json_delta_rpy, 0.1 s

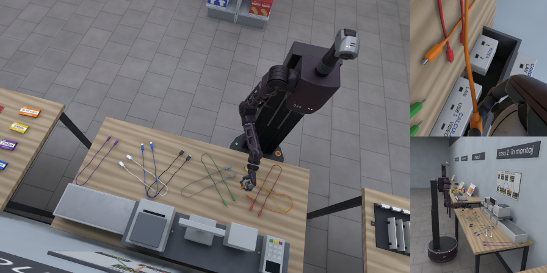R 488 -173 901, 68 -60 -42, 66 75 0, 3, tips 14 27 91, 17 47 93, 5 38 53, -9 37 47, -19 35 43. Base. Camera 857 -376 2210, -43 -5 -90, -23 97 6

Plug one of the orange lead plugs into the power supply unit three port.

{"arm": {"grip": 0.00}}
